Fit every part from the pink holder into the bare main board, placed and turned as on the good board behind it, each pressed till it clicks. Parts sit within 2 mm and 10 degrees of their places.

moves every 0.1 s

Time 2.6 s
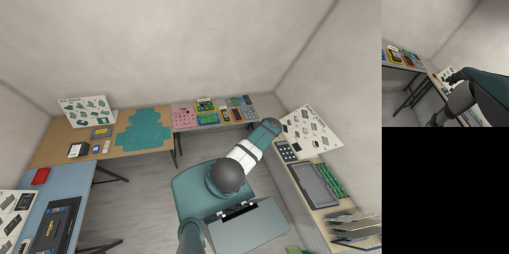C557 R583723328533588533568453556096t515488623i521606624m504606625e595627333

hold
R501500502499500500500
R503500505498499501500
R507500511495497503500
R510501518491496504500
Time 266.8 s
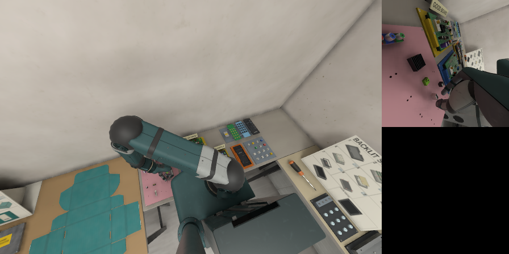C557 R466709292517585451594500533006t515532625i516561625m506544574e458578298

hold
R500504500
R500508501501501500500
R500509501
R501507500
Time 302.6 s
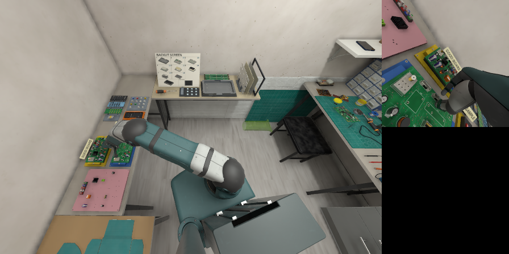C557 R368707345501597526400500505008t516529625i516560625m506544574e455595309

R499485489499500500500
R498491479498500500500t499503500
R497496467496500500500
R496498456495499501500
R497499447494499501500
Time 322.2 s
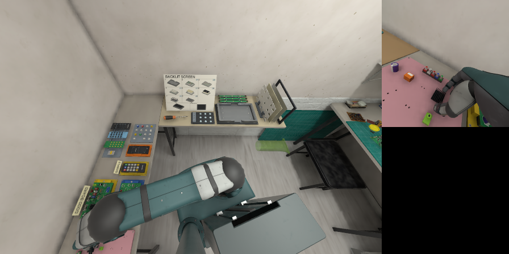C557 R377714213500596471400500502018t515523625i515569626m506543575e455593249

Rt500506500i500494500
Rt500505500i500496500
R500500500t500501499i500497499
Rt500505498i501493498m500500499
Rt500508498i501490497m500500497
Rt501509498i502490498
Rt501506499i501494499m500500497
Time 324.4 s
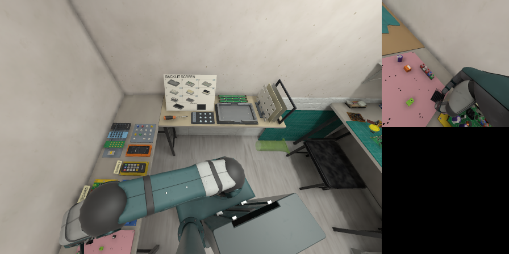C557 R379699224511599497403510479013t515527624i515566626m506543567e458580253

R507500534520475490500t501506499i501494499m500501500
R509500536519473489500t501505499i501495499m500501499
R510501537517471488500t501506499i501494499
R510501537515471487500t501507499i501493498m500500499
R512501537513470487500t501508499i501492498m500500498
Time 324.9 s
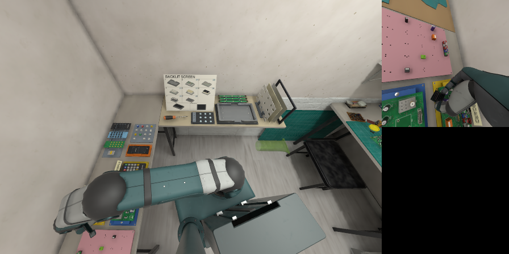C557 R384699243522592533425538445013t516527624i515566626m506544566e456581259

R513500536511470486500t501509498i501491497
R515500536509470485500t501511497i501490497m500501498
R516501535506469485500m500501498
R517501534504469485500
R518501532502469484500
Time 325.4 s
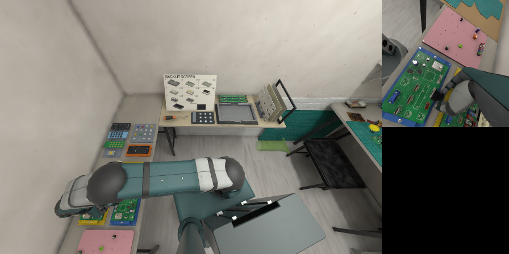C557 R393699264516579559483561423013t516527624i515565625m506545563e454584266

R519500530500470484500
R520500529497470484500
R521500527495470483500
R521500525493470483500
R521500523491471483500
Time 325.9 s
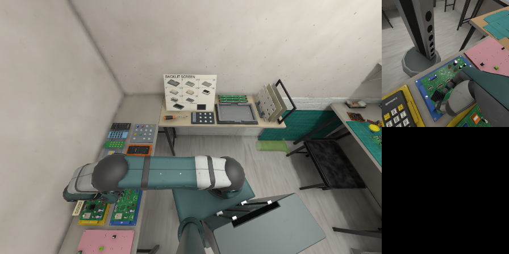C557 R403699279506581558544550426013t516527624i515565625m506545563e452586272

R522500521489472484500
R522499519487473484500
R522499517485474484500
R521500514484476485500
R518500510485480487500
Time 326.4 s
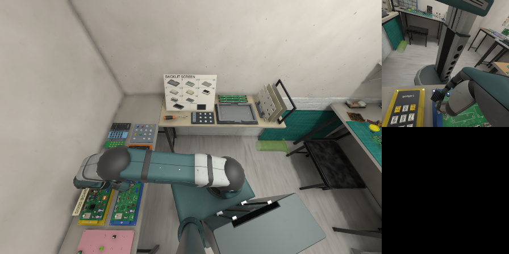C557 R414699288507593537584515448013t516527624i515565625m506545563e451588279

R514499507487484490500
R509499504491489493500t500509498i501491498
R506500503494494496500t500505499i501494499
Rt500504499i501495499m500499502
Rm500499503
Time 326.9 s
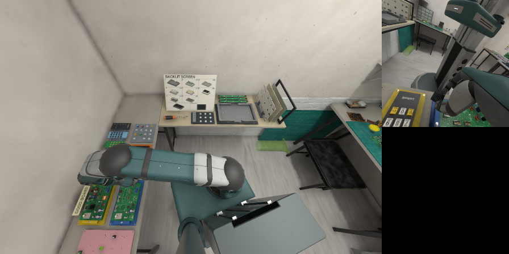C557 R418699290510596526592501460013t516527624i515566626m506545564e451590281

R500500499500500499500
Rm500500502
R500500500500500500500
B500500501
B501500507
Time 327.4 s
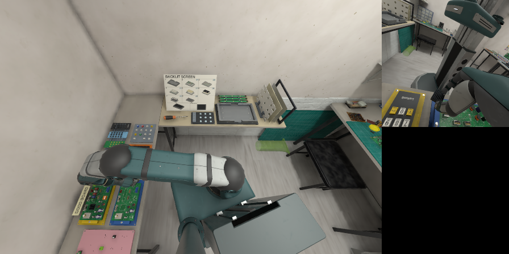C557 R418699290511596526592501460013t516527624i515566626m506544566e450590281

B503500519
R500500499 B506500533
B508500546
B510500557
R500500499 B511501566
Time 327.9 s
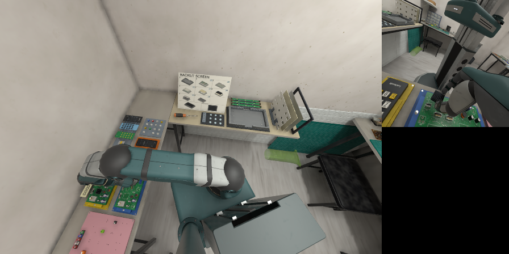C557 R418699290511596526592501460013t516527624i515566626m506544566e451590283

B512501573
B513501576
B513501576
B513501575
B512501571
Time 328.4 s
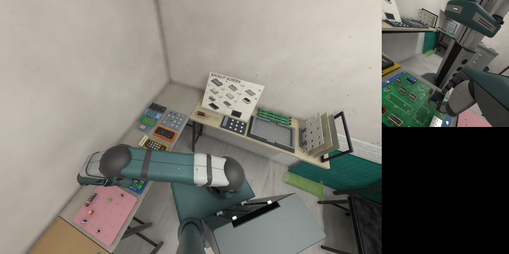C557 R418699289511596526592501460013t516527624i515566626m506544566e451590283

B511501565
B510501555
B508500544
B505500531
B503500518
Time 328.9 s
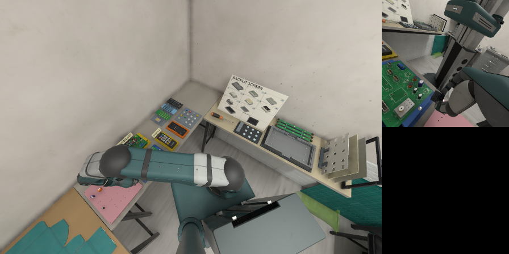C557 R418699289511596526592501460013t516527624i515566626m506544566e451590281

R501499501
hold
hold
hold
hold
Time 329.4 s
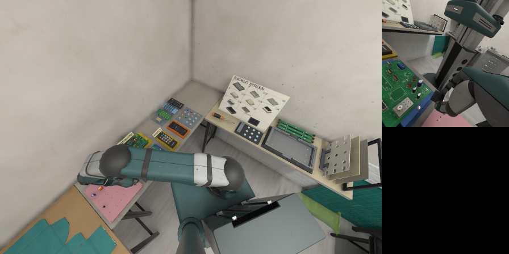C557 R418699290511596526592501460013t516527624i515566626m506544566e451590281

R500500506500501500500
R501500513500503500500
R502500524500506500500
R504500534500509500500
R506500541500510500500
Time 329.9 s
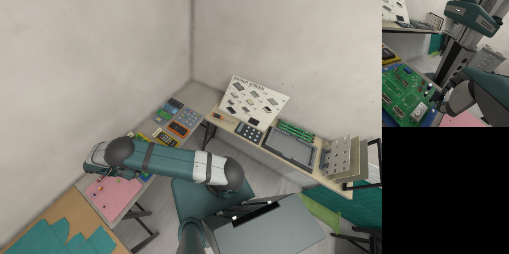C557 R419699299513596525588500453013t516527624i515566626m506544566e451591288

R507501543500511500500
R506506534500509500500t500506499m500500501
R505512523500506500500
R503518511500503500500t500505499
R501519503
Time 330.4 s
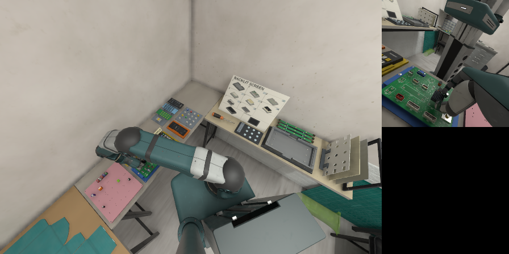C557 R422705315517596523581500441013t515527624i515566626m506544567e452596300

R500517499
R499512498
R500507499
hold
hold
hold
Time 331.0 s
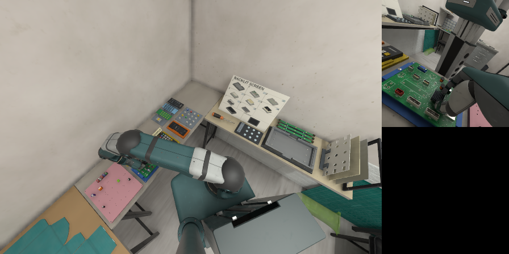C557 R422710315516596523581500441013t515527624i515566626m506544567e451600300

R500500500
R500501500501501500500
R500503499
R500503499500500500500
R500502500
hold
